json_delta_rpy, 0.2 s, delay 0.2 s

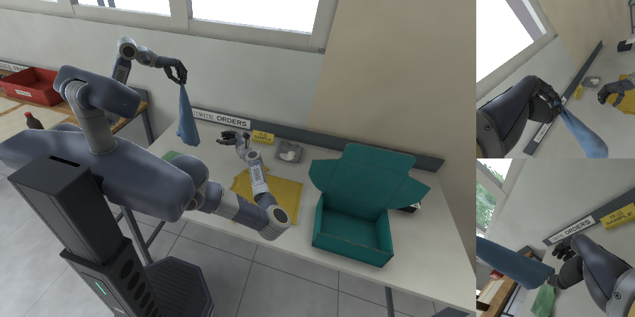R 541 -129 222, 5 98 -17, 100 -5 0, 40, tips 15 19 124, 21 74 125, 4 74 125, -13 75 122, -27 76 109. L 546 56 465, 19 -32 -93, -73 58 -35, 0, tips 15 -41 122, 21 -55 124, 4 -55 125, -12 -51 122, -27 -54 110. Base. Camera -334 -491 923, 72 22 -66, 33 -94 4

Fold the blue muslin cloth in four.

{"right": {"position": {"x": 2.1, "y": 1.2, "z": 0.4}, "rotation": {"roll": 0.0, "pitch": 0.0, "yaw": 1.7}, "grip": 0.42}, "left": {"position": {"x": -5.3, "y": 2.4, "z": -0.3}, "rotation": {"roll": 1.4, "pitch": -0.8, "yaw": -5.3}}}
